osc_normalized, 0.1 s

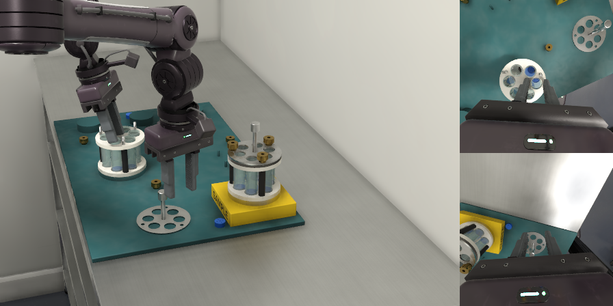R 450 -334 132, -1 0 -100, -94 -34 1, 35. L 391 -33 112, 22 -13 -97, -51 -86 0, 29. Base. Camera 173 -1420 748, 29 85 -44, 95 -32 0

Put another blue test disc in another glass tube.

[0.000, 0.000, 0.000, 0.000, 0.000, 0.000, 0.36, 0.000, -0.001, 0.044, 0.000, 0.000, 0.000, 0.48, 0.000, 0.000, 0.000]
